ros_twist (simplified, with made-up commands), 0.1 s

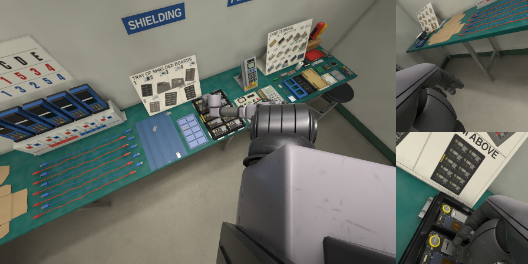R 267 -655 21, -1 1 -100, 49 -87 -1, 0, tips 14 38 124, 21 53 125, 5 45 64, -12 42 57, -27 39 53. L 299 360 194, 0 0 -100, -100 0 0, 96, tips 15 12 123, 26 -105 124, 5 -106 125, -16 -106 122, -40 -102 103. Base. Head -76 66. Camera 174 -58 900, 10 -40 -91, -97 -24 0

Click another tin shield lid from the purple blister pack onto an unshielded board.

right_twist: {linear: {x: -0.005, y: 0.003, z: -0.023}, angular: {x: 0.00, y: 0.00, z: 0.00}}
right_gripper: {position: 0.000}
right_thumb: {thumb_x: 0.000, thumb_y: 0.000, thumb_z: 0.000}
right_index: {index_x: 0.000, index_y: 0.000, index_z: 0.000}
right_middle: {middle_x: 0.000, middle_y: 0.000, middle_z: 0.000}
right_ring: {ring_x: 0.000, ring_y: 0.000, ring_z: 0.000}
right_little: {little_x: 0.000, little_y: 0.000, little_z: 0.000}
left_twist: {linear: {x: 0.000, y: 0.000, z: 0.000}, angular: {x: 0.00, y: 0.00, z: 0.00}}
left_gripper: {position: 0.096}
left_thumb: {thumb_x: 0.000, thumb_y: 0.000, thumb_z: 0.000}
left_index: {index_x: 0.000, index_y: 0.000, index_z: 0.000}
left_middle: {middle_x: 0.000, middle_y: 0.000, middle_z: 0.000}
left_ring: {ring_x: 0.000, ring_y: 0.000, ring_z: 0.000}
left_little: {little_x: 0.000, little_y: 0.000, little_z: 0.000}
cmd_vel: {linear: {x: 0.000, y: 0.000}, angular: {z: 0.00}}
head: {pan: 0.00, tilt: 0.00}
